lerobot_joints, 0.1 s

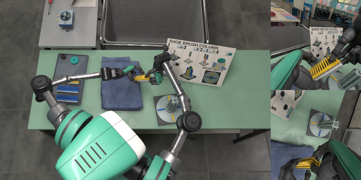R joints 90 7 -77 64 93 -105 138, 486 70 287, -27 62 -74, 3 -76 -65, 10, tips 15 33 123, 23 58 125, 7 59 125, -10 41 57, -21 40 52. L joints 58 72 -70 122 59 -26 82, 479 115 243, 6 -77 -64, -100 -9 0, 40, tips 13 -19 124, 24 -74 125, 6 -74 125, -10 -43 56, -22 -41 51. Torso joints 330. Base. Camera -36 -137 1531, 32 17 -93, 50 -86 1
{"right_j1.pos": 90.1, "right_j2.pos": 7.0, "right_j3.pos": -76.6, "right_j4.pos": 64.3, "right_j5.pos": 93.0, "right_j6.pos": -104.7, "right_j7.pos": 137.8, "right_grip.pos": 10, "right_thumb_x.pos": 14.9, "right_thumb_y.pos": 33.5, "right_thumb_z.pos": 123.1, "right_index_x.pos": 22.8, "right_index_y.pos": 57.7, "right_index_z.pos": 124.6, "right_middle_x.pos": 7.2, "right_middle_y.pos": 58.5, "right_middle_z.pos": 124.9, "right_ring_x.pos": -9.7, "right_ring_y.pos": 40.7, "right_ring_z.pos": 57.4, "right_little_x.pos": -21.4, "right_little_y.pos": 40.1, "right_little_z.pos": 51.9, "left_j1.pos": 58.1, "left_j2.pos": 72.3, "left_j3.pos": -69.6, "left_j4.pos": 122.1, "left_j5.pos": 59.2, "left_j6.pos": -26.5, "left_j7.pos": 81.6, "left_grip.pos": 42, "left_thumb_x.pos": 13.4, "left_thumb_y.pos": -19.4, "left_thumb_z.pos": 124.4, "left_index_x.pos": 23.9, "left_index_y.pos": -74.2, "left_index_z.pos": 125.3, "left_middle_x.pos": 6.0, "left_middle_y.pos": -74.4, "left_middle_z.pos": 125.2, "left_ring_x.pos": -10.0, "left_ring_y.pos": -42.9, "left_ring_z.pos": 55.9, "left_little_x.pos": -21.7, "left_little_y.pos": -41.3, "left_little_z.pos": 50.8, "t1.pos": 330.0, "forward.pos": 0.0, "left.pos": 0.0, "turn_left.pos": 0.0}

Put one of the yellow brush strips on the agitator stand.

{"right_j1.pos": 91.1, "right_j2.pos": 7.1, "right_j3.pos": -78.3, "right_j4.pos": 64.1, "right_j5.pos": 94.7, "right_j6.pos": -103.9, "right_j7.pos": 137.9, "right_grip.pos": 0, "right_thumb_x.pos": 17.9, "right_thumb_y.pos": 57.5, "right_thumb_z.pos": 113.1, "right_index_x.pos": 20.8, "right_index_y.pos": 45.7, "right_index_z.pos": 119.6, "right_middle_x.pos": 5.7, "right_middle_y.pos": 45.2, "right_middle_z.pos": 118.7, "right_ring_x.pos": -9.7, "right_ring_y.pos": 40.7, "right_ring_z.pos": 57.5, "right_little_x.pos": -21.4, "right_little_y.pos": 41.1, "right_little_z.pos": 50.9, "left_j1.pos": 58.0, "left_j2.pos": 72.3, "left_j3.pos": -69.5, "left_j4.pos": 122.1, "left_j5.pos": 58.9, "left_j6.pos": -26.3, "left_j7.pos": 81.7, "left_grip.pos": 44, "left_thumb_x.pos": 13.4, "left_thumb_y.pos": -18.4, "left_thumb_z.pos": 124.4, "left_index_x.pos": 23.9, "left_index_y.pos": -76.2, "left_index_z.pos": 125.3, "left_middle_x.pos": 6.0, "left_middle_y.pos": -76.4, "left_middle_z.pos": 125.2, "left_ring_x.pos": -10.1, "left_ring_y.pos": -43.2, "left_ring_z.pos": 55.8, "left_little_x.pos": -21.0, "left_little_y.pos": -40.6, "left_little_z.pos": 51.4, "t1.pos": 329.8, "forward.pos": 0.0, "left.pos": -0.1, "turn_left.pos": 0.0}
